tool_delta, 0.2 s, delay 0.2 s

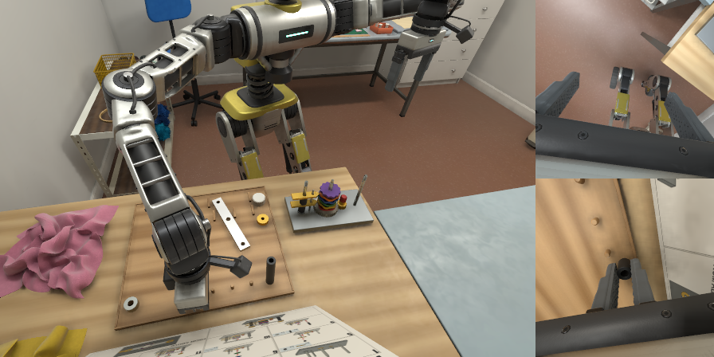R -116 536 211, 0 100 -1, 16 0 -99, 17. L 371 316 692, 0 100 0, -84 0 -55, 110. Base. Camera 571, 2 71 71, 100 -2 0

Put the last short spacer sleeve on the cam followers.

R551462441500500500484 L500500500
